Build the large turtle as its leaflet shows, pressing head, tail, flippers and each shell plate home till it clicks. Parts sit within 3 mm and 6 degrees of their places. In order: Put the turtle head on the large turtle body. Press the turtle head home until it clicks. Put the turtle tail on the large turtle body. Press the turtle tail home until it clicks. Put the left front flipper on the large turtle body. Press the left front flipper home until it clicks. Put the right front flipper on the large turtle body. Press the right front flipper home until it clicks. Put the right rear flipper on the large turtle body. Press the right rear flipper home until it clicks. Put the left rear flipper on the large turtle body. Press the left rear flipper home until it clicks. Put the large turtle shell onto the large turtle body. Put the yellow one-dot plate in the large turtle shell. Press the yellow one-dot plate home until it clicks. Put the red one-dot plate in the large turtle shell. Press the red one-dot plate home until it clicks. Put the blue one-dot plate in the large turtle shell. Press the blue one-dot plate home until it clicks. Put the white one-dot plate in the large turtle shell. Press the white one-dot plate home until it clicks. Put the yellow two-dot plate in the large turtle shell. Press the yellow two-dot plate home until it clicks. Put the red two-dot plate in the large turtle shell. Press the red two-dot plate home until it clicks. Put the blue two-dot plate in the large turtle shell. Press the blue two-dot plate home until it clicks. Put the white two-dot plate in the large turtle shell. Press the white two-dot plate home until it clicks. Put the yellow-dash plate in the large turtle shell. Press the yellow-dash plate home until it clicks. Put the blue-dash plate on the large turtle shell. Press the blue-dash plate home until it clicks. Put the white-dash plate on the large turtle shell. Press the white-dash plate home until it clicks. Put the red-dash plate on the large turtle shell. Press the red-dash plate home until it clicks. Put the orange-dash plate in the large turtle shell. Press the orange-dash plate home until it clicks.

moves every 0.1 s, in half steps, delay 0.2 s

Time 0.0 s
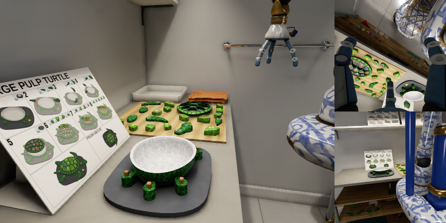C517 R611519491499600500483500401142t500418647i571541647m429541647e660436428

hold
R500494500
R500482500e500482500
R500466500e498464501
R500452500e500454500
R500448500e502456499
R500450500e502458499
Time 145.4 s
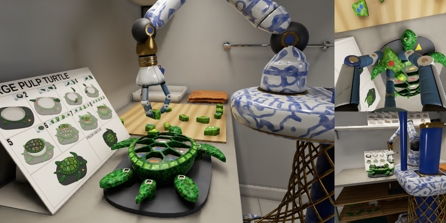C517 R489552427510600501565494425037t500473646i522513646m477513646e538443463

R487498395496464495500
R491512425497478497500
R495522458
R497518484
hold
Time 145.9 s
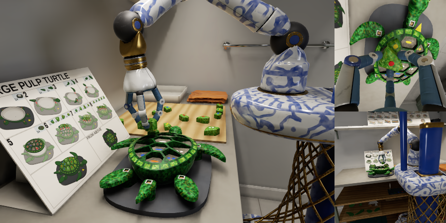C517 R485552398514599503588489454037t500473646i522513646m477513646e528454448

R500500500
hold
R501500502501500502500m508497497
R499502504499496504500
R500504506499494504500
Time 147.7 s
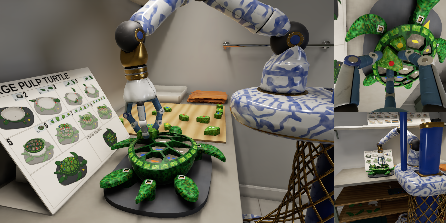C517 R485556397511599503589491456039t500472646i524513646m476513646e527455447

Rt500497500i502501500m498501500
Rt500498500
Ri502501500m499501500
R500496500t500499500i502501500m499501500
R500490500i501501500
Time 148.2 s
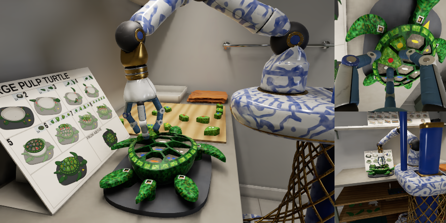C517 R485556397511599503589491456044t500470646i526514647m474515646e527455447

R500484500e504496507
R500488500i500501500e502498506
Re501500504
hold
hold
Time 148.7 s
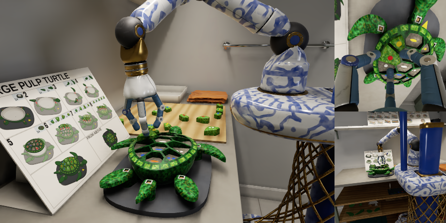C517 R485554397511599503589491456046t500469646i527516647m473515646e528454448

R503490501499500503500t500502500i498499500m502499500
R502482499500500506500t500504500i496497500m503498500
R502486499500500506500
R502496499498500507500t500504500i496497500m503498500
R502502499497500505500t500504500i496498500m503498500
R502502499498500507500i496498500m503498500
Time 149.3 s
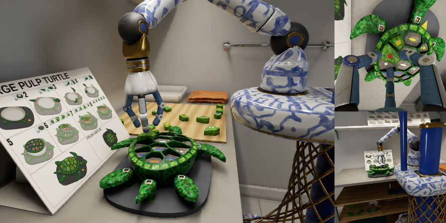C517 R486552397508600502590494456040t500472646i524514647m475514646e530452449

R502502499t500504500i495498500m503498500
R502504499500500506500t500504501i496498500m504498501
R502504499498500507500i496498500
Rt500504500i496497500m504498500
R500502500499500503500t500506500i496497500m505497500
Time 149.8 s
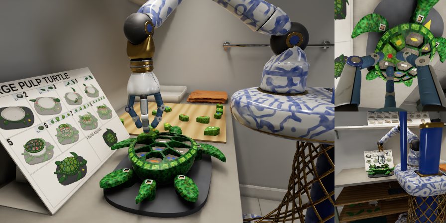C517 R486553397502600501590499456028t500478647i518511647m480511647e531449449

Ri496497500m505497500
R500502500t500505500i495497500m505497500
R500502500t500505500i495498500m505497500
R500504500t500505500i495498500m505497500
R500504500t500505500i495497500m505497500
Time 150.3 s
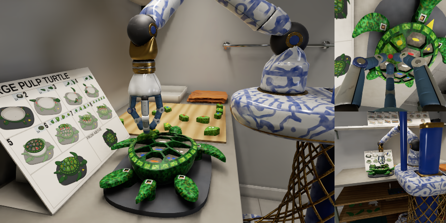C517 R486553397500600500590500456014t500485647i512507647m486508647e531449449

R501512502t500505500i495497500m505497500
R501520502t500505500i495497500m506497500
R500526500t500505500m505497500
R502530499t500504498i496498498m504499498
R501532502t500506497i494498497m505498497
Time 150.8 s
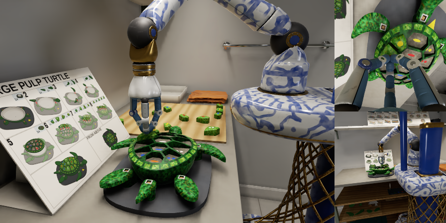C517 R486555397500600500590500456000t500491648i506503647m493503647e531450449

R501528502i493498498
R499508503
R498488501t500510495i489495495m511496495
R500486500t500520488i477488484m523489485
R502490499t500528481i467482470m532483472
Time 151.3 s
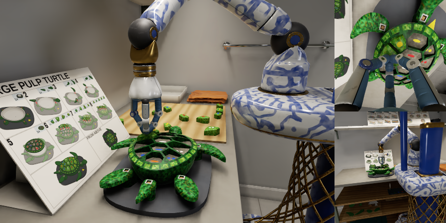C517 R486555397500600500590500456000t500492647i506503647m493503646e531450449

Rt500528480i467482469m532482471
hold
R501496502t500526481i469482470m531483472
R501480508t500515488i479488481m521489482
R502466518t500494497i502502495m498502496
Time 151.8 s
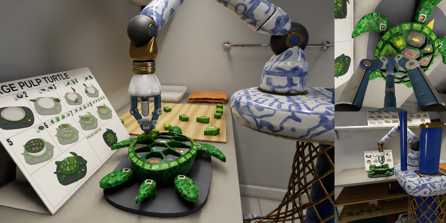C517 R486554397500600500590500456000t500494646i505503646m495502646e532449449

R506470544501506502500t500482499i520511500m481511500
R508484571501512502500t500477501i521513502m479513502
R511500599500520500500t500481502
R514512615500526500500t500491501
R517518623501532502500
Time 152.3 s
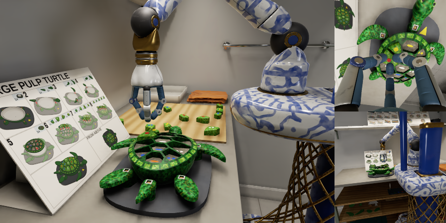C517 R487548408499600500587501451032t500475646i520511646m479511646e538442457

R517520623501536502500m499501500
R516520627501540502500
R516520627501540502500t500501500i499500499m501500500e534492552
R517518623501542502500
R517520623499542503500i499500500
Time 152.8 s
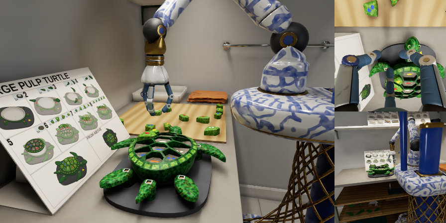C517 R490553440497600500568502426044t500470646i526515647m474515646e547438471

R515520623499544503500
R515520625499544504500
R515520625501544504500
R515520625501542502500
R515520625499540503500
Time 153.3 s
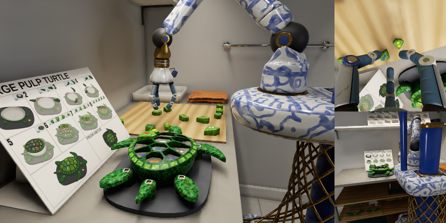C517 R494558473495600500534502406043t500471646i525515647m474515646e555438483

R515518623499538504500
R515520623499536504500
R515520623499534503500
R515522619499530503500
R514522607501524502500
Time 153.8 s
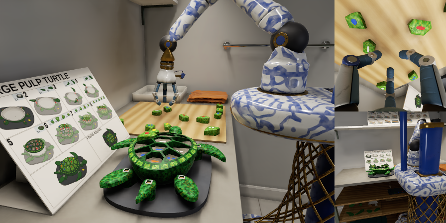C517 R497563505492600501500501400043t500471646i525515647m475515646e560445497

R511528579501516502500
R506530544
R502520520
hold
hold
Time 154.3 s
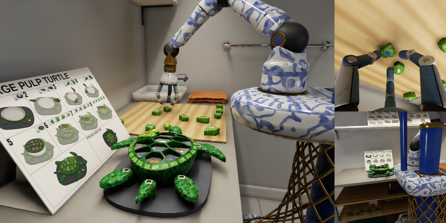C517 R500570526491600501485500401043t500471646i525515647m475515646e562453504

R499500498
R499502498500502500500
R498512501500514500500
R498524501500522500500
R498530501500516500500
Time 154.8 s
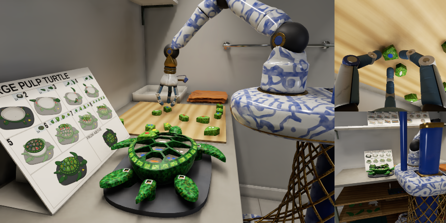C517 R500571527491600502484500401043t500471646i525515647m475515646e562453505

R500528500
R500516500
hold
hold
hold
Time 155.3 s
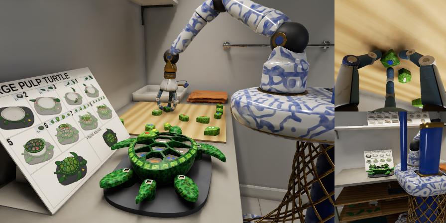C517 R499577527492600502474500403043t500471646i525515647m475515646e558457505

Rt500505500i495497500m504497500
Rt500510500i491494500m509495500
Rt500502500i496497499m503498499
Rt500505498i492495496m508496497
Rt500501500i497499499m502499499
Rt500506499i494497498m506497498
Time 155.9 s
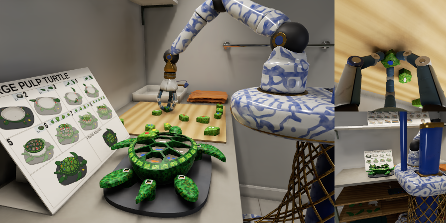C517 R499577527491600502474500403031t500476646i520511647m479512646e558457505

Rt500507498i493496498m508495497
hold
R499488498m508494497
R499464496t500503499i497499499m505495498
R498448486500504500500
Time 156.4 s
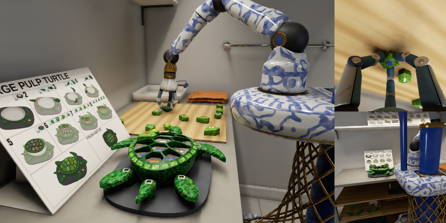C517 R499576527492600502474500403027t500478646i517509645m481512646e559456505

R496444468499512498500t500504499m505495498
R494452443499518498500
R491462421497524499500
R489472403497530499500t500505498i496499499m507494497
R488480386497536497500t500506497i495498498m508493496
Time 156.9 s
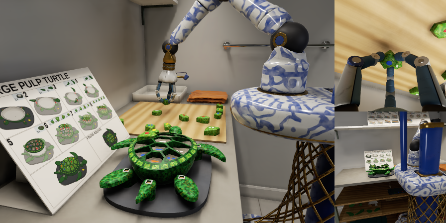C517 R498564518492600503465500406027t500477646i517509646m480512646e560447498

R486484378497540497500
R486484378497544499500
R486484378499546498500t500506498
R488484378499548498500
R488486378499550496500e479484429
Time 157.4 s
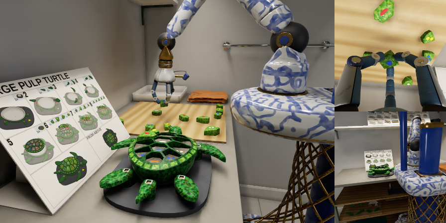C517 R495559485494600504432499427027t500478646i516509646m480511646e552436476

R487486380497552499500e482488430
R485486381497552499500e484490425
R486484378499554498500e486494423
R486484378499554498500
R487484380500552500500
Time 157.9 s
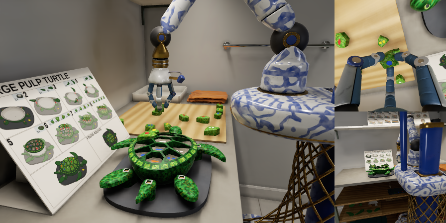C517 R492555453498600505406500465027t500478646i516509646m480511646e548432455

R486486378502552499500
R486486378502552499500
R486486378500550500500i496499499m507492497
R487484380500548500500
R486484378502546499500
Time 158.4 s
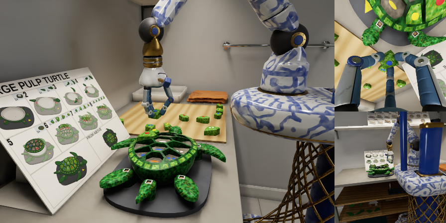C517 R489551422501600506401501510027t500478646i516509646m480511646e545434436

R486486378503544501500
R486486378503542501500
R487486380501538502500
R488494390500532500500
R489506409500526500500
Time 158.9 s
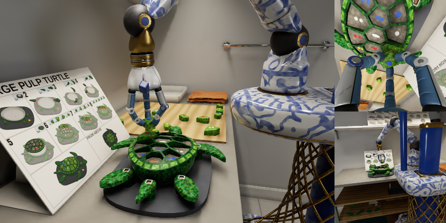C517 R486548390504600507412500547027t500478646i516510646m480511647e544441418

R492522435501518502500
R495538466501508502500
R498536488
R499518498t500504499i500501500m506495497
R500504500498500501500
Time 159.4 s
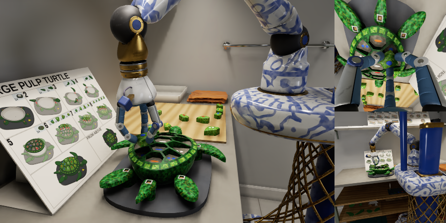C517 R485554375505600507419500559027t500478646i516510646m480511647e541450408

hold
R501500502i499500499m507494496
R500500500497498505500
R495500497494496513500
R495504497492496513500
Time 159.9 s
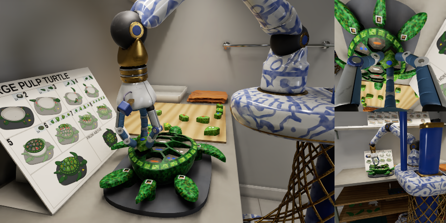C517 R485554375503600506419499559028t500477647i517510646m480511646e541449409

R497510499
R503514501
R505510503
R505506503
R503506501
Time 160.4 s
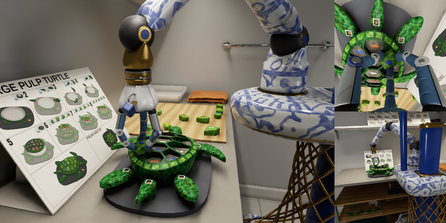C517 R484557375498600502418497557028t500477647i517510646m481511646e542447409

R500506500
Rt500506497i499499500m505494497
hold
hold
R501502502496502499500
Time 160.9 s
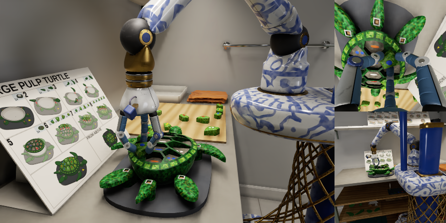C517 R484558375498600502418497557028t500477646i517510646m480511646e542448409

R501502504493504498500
R501500504494504500500
hold
hold
Rm504494498
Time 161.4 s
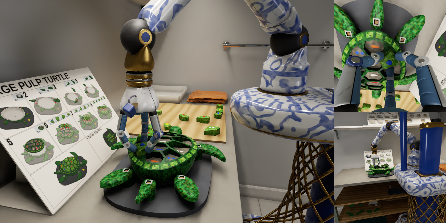C517 R485558375498600499419499559028t500477646i517510646m481511645e541447411

Rt500504499m503496499
Rt500501500i499500500m501499500
Rt500499500i501500500m499500500
Rt500499500i501501500m499501500
Rt500498500i502501500m498501500
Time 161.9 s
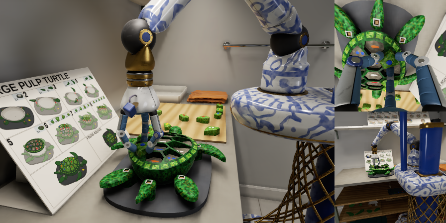C517 R485558375498600499419499559029t500476647i518510646m480512646e541447411

Ri503502500m498501500
Rt500498499i502501500m497501500
hold
R500498500t500500499
R500490500t500501500m497501501
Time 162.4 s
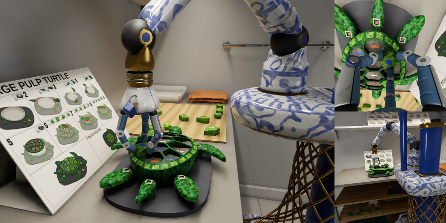C517 R485558375498600499419499559034t500473646i520511646m479512645e541447411

R500484500m498501501
R501486502t500500501i503502500m500500501
Rm500500501
R500500500
Rt500499500
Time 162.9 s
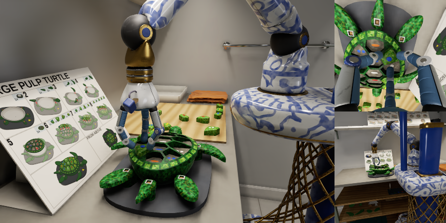C517 R485555375498600498419499559036t500474646i522512646m477513646e542446411

R500498500t500503500i498499501m502499500
R500488500499500498500t500505500i497498501m504498500
R501478502501500497500i496498500m504497500
R503484501t500505500i495497500m504497500
Rt500505500i495497500m504497500
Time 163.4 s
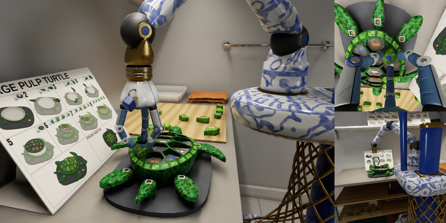C517 R485553375499600499419500559031t500477647i521512647m480512647e542445412

R502502499t500505500i495498500m505498500
R501504502501500497500t500505500i495497500m505498500
Rt500505500i495497500m505498500
R501502502t500505500i495497500m505497500
R503502501t500505500i495497500m505497500
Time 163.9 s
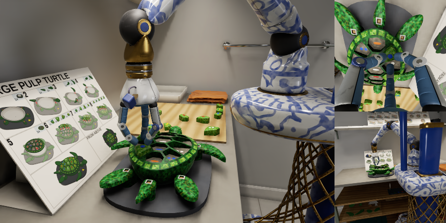C517 R485553375500600500419500559016t500485647i514508647m486508647e542445412

R502504499t500505500i495497500m505497500
R500504500t500505500i495497500m505497500
Rt500505500i495497500m505497500
R500502500t500505500i495497500m505497500
R500504500t500504498i494497497m505497497
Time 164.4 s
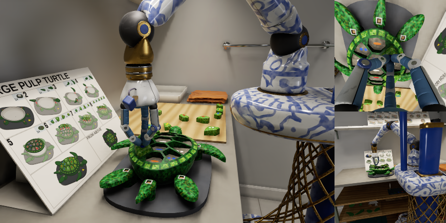C517 R485554375500600500419500559001t500492647i508504647m492505647e542446411

R500512500t500507497i490495495m509495495
R501520502t500506497i493496496m507496496
R503526501t500505498
R500532500t500514493i482489488m517490489
R500532500t500523485i471483475m528483477
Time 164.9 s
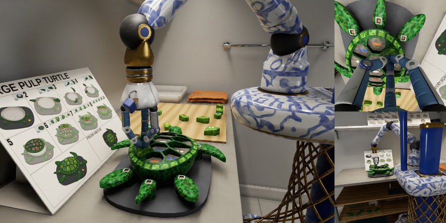C517 R485555376500600500419500559000t500493647i506504648m494504647e541446411

R498528501t500528481i466480468m533480470
R498508501t500527481
R498490501m532481471
R498486501t500526482
R501488502
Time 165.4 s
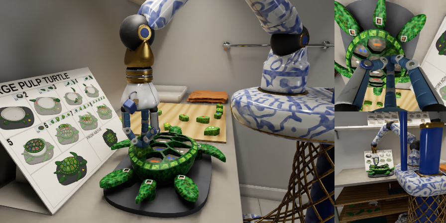C517 R485556375500600500419500559000t500495646i505503647m495504646e541447411

hold
R500500500
R500496500t500525482i468481470m531481471
R500478506t500514490i479487482m520488483
R500462519t500490499i504502496m495502497
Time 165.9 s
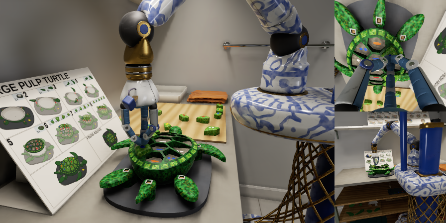C517 R485554376500600500419500559000t500495646i505503647m495504646e542446411

R500460546500492500500t500473501i522513499m477512500
R499468574499484498500t500475501i525515501m475515502
R495480602501476497500t500478502m478513503
R490488619501470497500t500491500i511506501m489506501
R484492625499462498500m496502500
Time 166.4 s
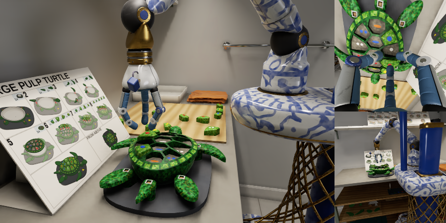C517 R484546390500600500414500551045t500469647i526515647m474515647e545438421

R476494628499460498500
R467494626501458497500
R461494620501456497500
R456494617501454497500
R450494619499452498500
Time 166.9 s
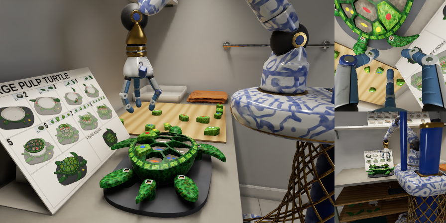C517 R477544422502600500401502517054t500465647i530517647m470517647e542437438

R445494617499452498500
R442494613500452500500
R436494609500452500500
R434496608499452498500
R434498601499456498500
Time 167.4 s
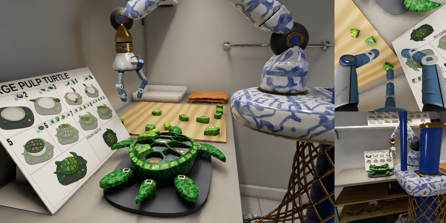C517 R463542452503600501403503474054t500465647i530517647m470517647e534446454

R441500591500462500500
R452510572501470502500
R461524555500476500500
R472548536500478500500
R481568525500478500500
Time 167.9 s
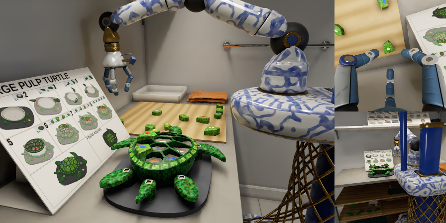C517 R449544473504600501416504445054t500465647i530517647m470517647e525465464

R490588514501476502500
R496598506501478502500
R500588500500484500500
R499564498500492500500
R499534498
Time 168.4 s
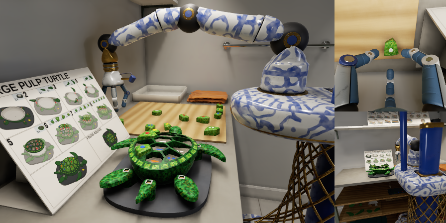C517 R446565477505600501428504431054t500465647i530517647m470517647e521481466

R500512500
hold
hold
R498514501500498500500
R498528501
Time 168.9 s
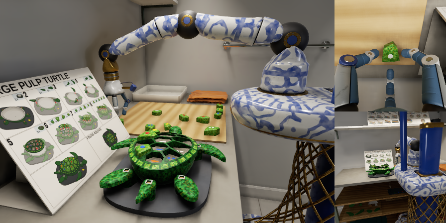C517 R446570477504600502429504430054t500465647i530517647m470517647e520483466

R498534501
R500526500
R500516500
hold
hold
